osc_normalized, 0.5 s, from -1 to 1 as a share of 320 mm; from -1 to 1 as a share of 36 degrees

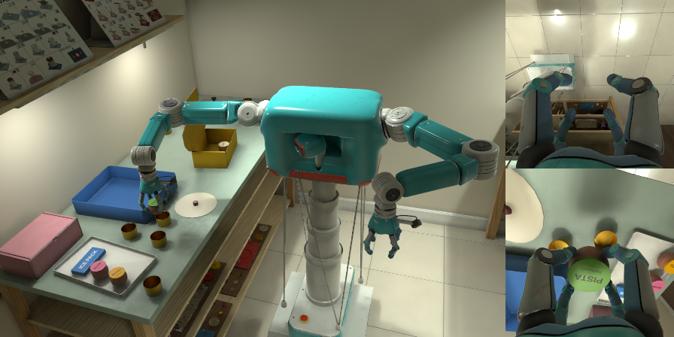R 394 -544 151, 0 1 -100, 83 -56 -1, 52, tips 0 -33 123, 32 0 123, 0 32 123, -33 0 123. L 432 268 171, -1 0 -100, 72 69 0, 68, tips 0 41 123, 41 0 123, 0 -40 123, -40 0 123. Base. Camera 1479 312 1084, -79 -33 -52, -34 94 -8

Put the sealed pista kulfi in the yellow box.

[-0.001, 0.000, 0.000, 0.000, 0.000, 0.000, 0.42, 0.000, 0.000, 0.000, 0.000, 0.000, 0.000, 0.000, 0.000, 0.000, 0.000, 0.000, 0.000, -0.001, 0.000, 0.000, 0.000, 0.000, 0.000, -0.08, 0.000, 0.000, 0.000, 0.000, 0.000, 0.000, 0.000, 0.000, 0.000, 0.000, 0.000, 0.000, -0.471, -0.002, 0.008]
